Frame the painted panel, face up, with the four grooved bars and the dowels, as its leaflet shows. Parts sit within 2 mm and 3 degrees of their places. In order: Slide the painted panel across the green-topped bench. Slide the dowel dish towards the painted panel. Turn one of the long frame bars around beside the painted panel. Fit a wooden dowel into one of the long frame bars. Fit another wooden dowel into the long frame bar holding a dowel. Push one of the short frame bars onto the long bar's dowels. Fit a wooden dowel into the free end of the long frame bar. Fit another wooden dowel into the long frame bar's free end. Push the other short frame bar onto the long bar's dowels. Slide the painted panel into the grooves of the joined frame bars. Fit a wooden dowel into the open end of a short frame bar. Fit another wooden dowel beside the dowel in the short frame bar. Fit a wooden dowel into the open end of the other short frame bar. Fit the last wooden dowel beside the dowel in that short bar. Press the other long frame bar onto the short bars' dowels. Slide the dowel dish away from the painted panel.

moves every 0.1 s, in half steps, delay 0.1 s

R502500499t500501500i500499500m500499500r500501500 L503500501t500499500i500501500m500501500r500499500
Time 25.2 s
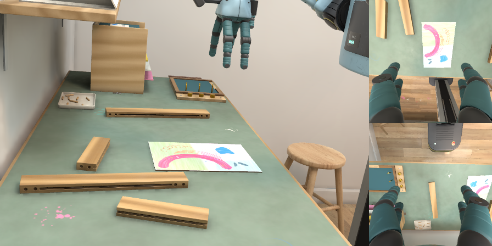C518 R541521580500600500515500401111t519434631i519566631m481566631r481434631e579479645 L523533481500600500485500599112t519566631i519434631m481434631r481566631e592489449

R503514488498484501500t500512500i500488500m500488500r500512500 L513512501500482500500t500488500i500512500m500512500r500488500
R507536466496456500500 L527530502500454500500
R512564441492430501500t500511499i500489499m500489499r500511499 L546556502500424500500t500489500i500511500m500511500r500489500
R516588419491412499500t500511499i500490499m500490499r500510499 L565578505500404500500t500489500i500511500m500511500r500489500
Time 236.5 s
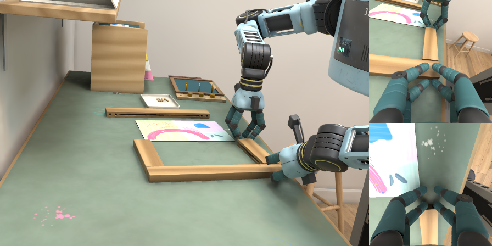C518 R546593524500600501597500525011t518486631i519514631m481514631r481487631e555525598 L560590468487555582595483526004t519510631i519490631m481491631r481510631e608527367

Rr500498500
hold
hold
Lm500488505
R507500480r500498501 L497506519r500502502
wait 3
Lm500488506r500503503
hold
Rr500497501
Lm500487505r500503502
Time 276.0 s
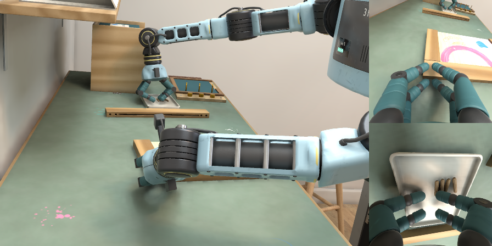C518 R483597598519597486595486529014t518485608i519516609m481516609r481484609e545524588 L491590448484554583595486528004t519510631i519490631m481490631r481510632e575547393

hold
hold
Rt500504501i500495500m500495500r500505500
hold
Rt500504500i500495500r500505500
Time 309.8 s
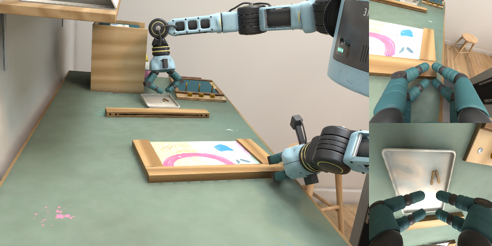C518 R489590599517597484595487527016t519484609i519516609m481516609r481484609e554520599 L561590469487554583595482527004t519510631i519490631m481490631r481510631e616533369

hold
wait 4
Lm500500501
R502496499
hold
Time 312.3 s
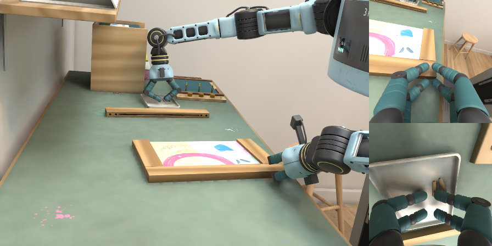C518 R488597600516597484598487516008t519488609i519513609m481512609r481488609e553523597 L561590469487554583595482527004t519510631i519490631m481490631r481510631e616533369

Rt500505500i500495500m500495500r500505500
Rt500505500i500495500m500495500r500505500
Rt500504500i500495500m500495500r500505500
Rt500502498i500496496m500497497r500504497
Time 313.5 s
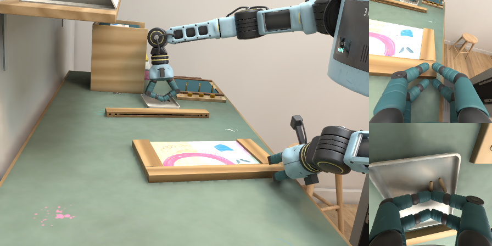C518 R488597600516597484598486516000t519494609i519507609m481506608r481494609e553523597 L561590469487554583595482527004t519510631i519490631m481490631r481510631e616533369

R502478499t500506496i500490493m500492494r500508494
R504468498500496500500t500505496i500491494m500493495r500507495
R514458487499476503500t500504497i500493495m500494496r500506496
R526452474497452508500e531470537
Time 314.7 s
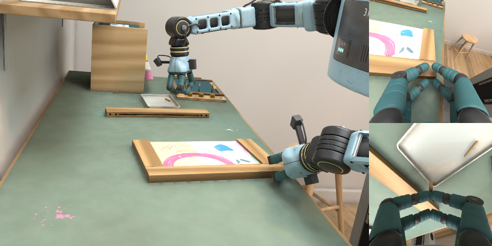C518 R505585581514599497532498595000t519495609i519507610m481505608r481495609e567516609 L561590469487554583595482527004t519510631i519490631m481490631r481510631e616533369

R595502392496374500500 Lm500499500
R594506390496374495500
R594510390495374493500
R592512391496374491500e467510479
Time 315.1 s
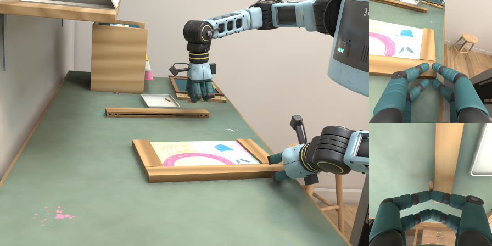C518 R517585567513599505473499596000t519495609i519507610m481505608r481495609e569515611 L561590469487554583595482527004t519510631i519490631m481490631r481510631e616533369

R590516394497374488500
R585518398499374487500
R578522403497374484500
R573526410498376481500
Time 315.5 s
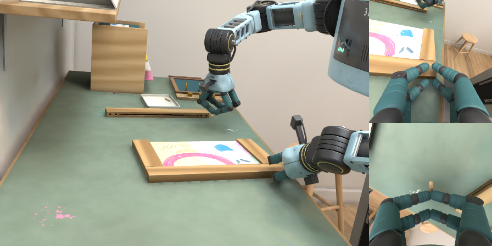C518 R533588548512598514414504551000t519495609i519507610m481505608r481495609e563518607 L561590469487554583595482527004t519510631i519490631m481490631r481510631e616533369

R564530420499378478500
R553534431499384478500
R542536445499414483500
R530536459500448489500
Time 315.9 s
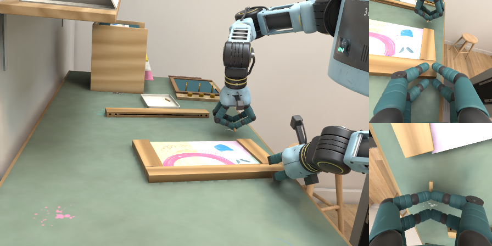C518 R542593536511597522402514488000t519495609i519507610m481505608r481495609e554523598 L561590468487553583595482527004t519510631i519490631m481490631r481510631e616533369

R519530474
R512522486t500506495i500489491m500492494r500509493 L503500501
Rt500504497i500493494m500495496r500505496
R502506499
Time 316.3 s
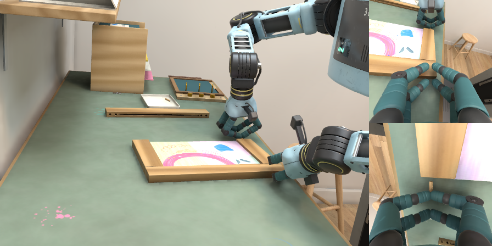C518 R545597532511597523405517473000t519495609i519507610m481505608r481495609e550527593 L561590468486553583595483527004t519510631i519490631m481490631r481510631e616533369

hold
hold
hold
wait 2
R501502502
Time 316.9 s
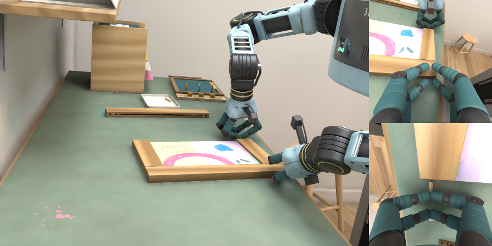C518 R545598532511597523405517473000t519494609i519507610m481506608r481494609e550527593 L561590468486553583595483527004t519510631i519490631m481490631r481510631e616533369

Lm500501500
Lm500501500
Rt500505496i500491493m500493495r500507494
Rt500506496i500490492m500492494r500508494
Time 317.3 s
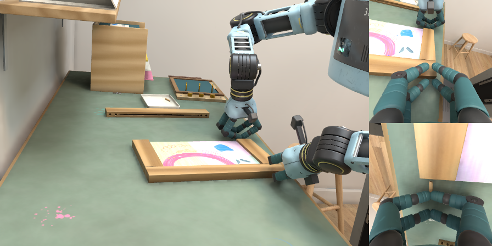C518 R545598532511597523405517473000t519494609i519507610m481506608r481494609e550527593 L561590468486553583595483527004t519510631i519490631m481490631r481510631e616533369

Rt500507495i500489491m500491493r500510492
Ri500488490m500490492
R501500502t500509493i500486488m500488490r500512490
R502494499500498500500 Lm500499500
R503490497500494500500
R502488495t500507494i500488489m500490492r500510491
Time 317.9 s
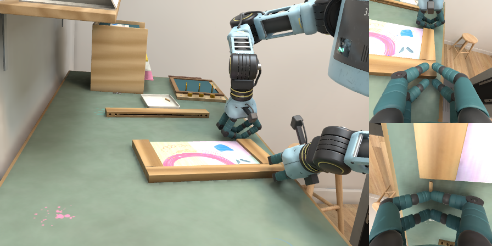C518 R545598532511597523405517473000t519494609i519507610m481505608r481495609e550527593 L561590468486553583595483527004t519510631i519490631m481490631r481510631e616533369

R504492494t500505497i500491493m500494496r500507495
Rt500504497i500493494m500495496r500505496
hold
hold
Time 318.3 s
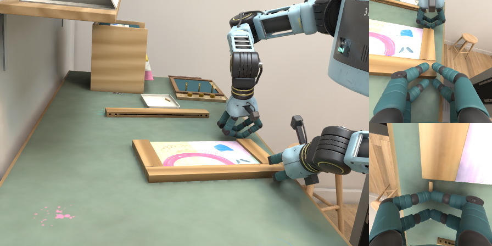C518 R545597531511597523406517471000t519494609i519507610m481505609r481494609e550527592 L561590468487553583595482527004t519510631i519490631m481490631r481510631e616533369

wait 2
R502498495
R502496490
R503496488
R505498487
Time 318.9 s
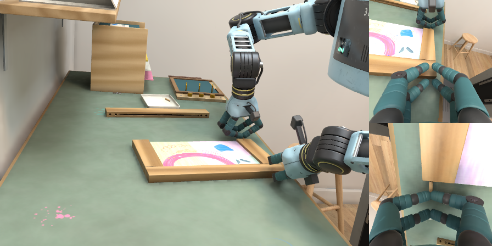C518 R545596530511597523406517470000t519494609i519507610m481505608r481494609e549527591 L561590468487553583595482527004t519510631i519490631m481490631r481510631e616533369

R506500489 Lm500499501
R506500489
R504500489
R504498489
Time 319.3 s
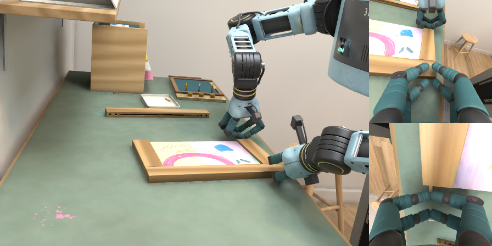C518 R546596528511597523406517471000t519494609i519507610m481505608r481494609e548528590 L561590468486554583595482527004t519510631i519490631m481490631r481510631e616533369

Rt500505496i500491493m500493495r500507494
R503498492t500506496i500490492m500492494r500508494
Rt500507495i500489491m500491493r500510492
Ri500488490m500490492r500511492
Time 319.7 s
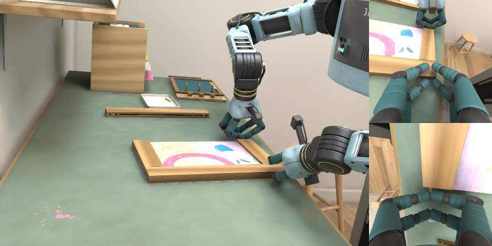C518 R546596527511597523406517471000t519494609i519507610m481505608r481494609e548528589 L561590468486554583595483527004t519510631i519490631m481490631r481510631e616533369

Rt500508493i500487488m500489490r500512490
Rt500509493i500486488m500488490 Lr500499500
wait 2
Rt500505496i500492494m500494495r500506495
Rt500500499i500500499m500501500r500501500
Rt500498500i500502500m500502500r500498500
Rt500495500i500505500m500504500r500496500
Rt500490501i500509500m500508500r500491500
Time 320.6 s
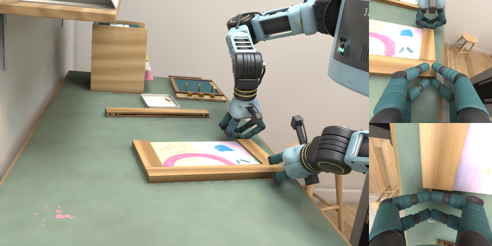C518 R546596526511597523406517471000t519494609i519507609m481507609r481494609e547528588 L561590468486554583595483527004t519510631i519490631m481490631r481510631e616533369

Rt500492500m500508500r500492500 Lm500498500r500501500
Rr500494500
hold
hold
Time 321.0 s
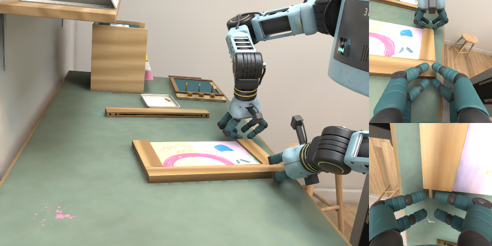C518 R546596526511597523406517471014t519485609i519515610m481515609r481486609e547528588 L561590468487554583595482527004t519510631i519490631m481490631r481510631e616533369

Rr500499500
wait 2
R499498509 Lm500499501
R495498524
R495500535498502496500
R502502536495504489500
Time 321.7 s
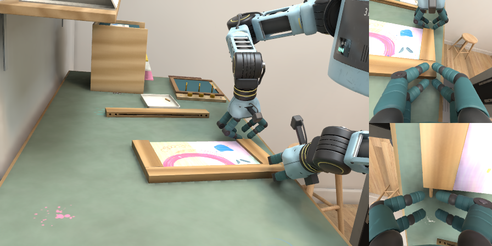C518 R546596527511597523406517471015t519484609i519516610m481516609r481484609e548528589 L561590468487553583595482527004t519510631i519490631m481490631r481510631e616533369

R512504528492506482500
R521508519492506475500
R525508513491506473500
R526510511491506473500
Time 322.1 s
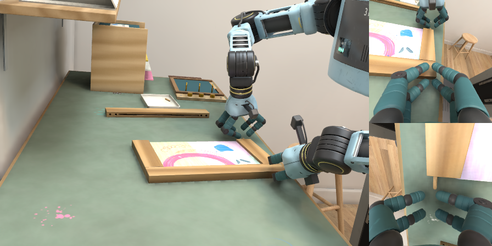C518 R547597532519596520407524472015t519484609i519516610m481516609r481484609e551527594 L561590468486554583595482527004t519510631i519490631m481490631r481510631e616533369

R523508508492506477500
hold
R508502503
hold
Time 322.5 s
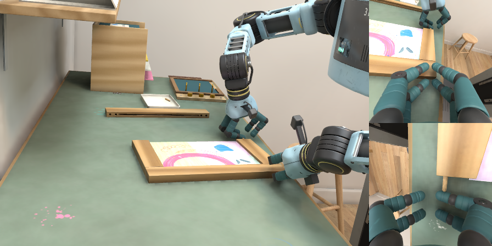C518 R551598533531594515410534474015t519484609i519516609m481516609r481484609e553527596 L561590468486554583595482527004t519510631i519490631m481490631r481510631e616533369

hold
R503500501
Ri500501500
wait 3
R501500502
hold
R503500497 L502500504
R504500489 L501500506m500498501
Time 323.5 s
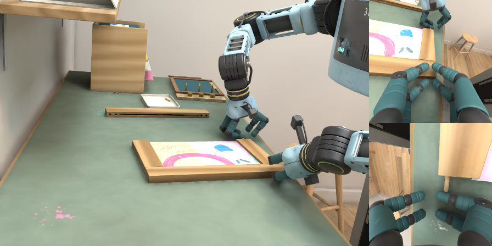C518 R551598533532593515410535474015t519484609i519516609m481516609r481484609e554527596 L561590468487554583595483527004t519510631i519490631m481490631r481510631e616533369

R506500484i500501501 L499500507
R507500482 L499500509
R508500479 L498500512
R508500477 L499500513
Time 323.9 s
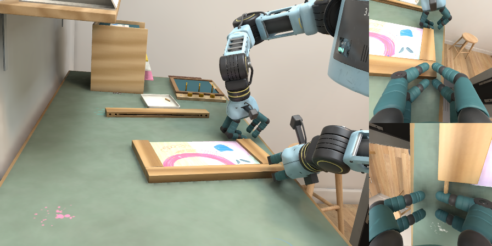C518 R552598532532593515410535475015t519484609i519516609m481516609r481484609e553528595 L561590469487554583595482527004t519510631i519490631m481490631r481510631e615533369

R509500475 L497500514r500499500
R509500475499498498500 L498500516
hold
R507500482i500502502
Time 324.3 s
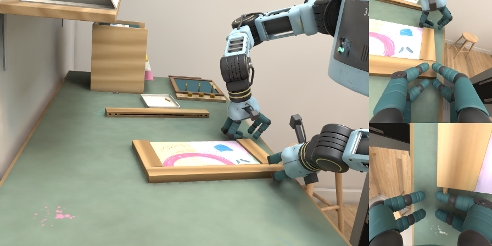C518 R552598530533593514410535476015t519484609i519515608m481516609r481484609e552528594 L561590469487555583595482527004t519510631i519490631m481490630r481510631e615533369

Lm500497502
Lr500499501
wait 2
R505500491i500503502 L499500509m500497503
R502500499 L501500502
R500500511 L502500499
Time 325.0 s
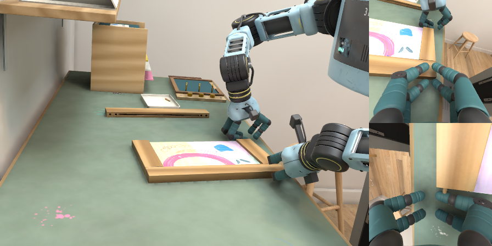C518 R552598529533593513410536476014t519484609i519515609m481516609r481484609e552529594 L561590469487555582595482527004t519510631i519490631m481490630r481510631e615533369

R494496522503498501500
R486478534506512504500 L503496501
R477458543511534506500i500503502 L499492498
R464446553517562510500i500501500 L488492497m500497501
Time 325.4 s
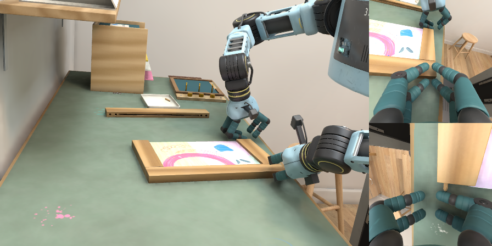C518 R551597532533593514409535477016t519484609i519517610m481516609r481484609e553528596 L561590468487554583595482527004t519510631i519490631m481490632r481510632e616533369

R451448564525586513500i500499499e531454543 L476494495m500498500r500501500
R438456579529604516500i500498499e539454544 L476502495
R428464592530612515500e541460541 L484506498m500500499
R418470603530614515500 L494506501m500501499
